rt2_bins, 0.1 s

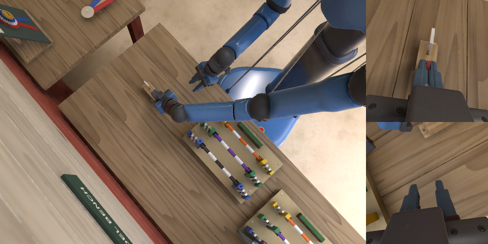R 420 -132 86, 56 2 -83, -5 -100 -5, 30. L 588 -181 58, 20 -70 -69, -96 -27 0, 5. Base. Camera 658 224 1506, -8 -16 -98, -90 44 0

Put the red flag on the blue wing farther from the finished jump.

0 128 128 128 128 128 128 173 128 128 129 128 128 128 255 128 128 128
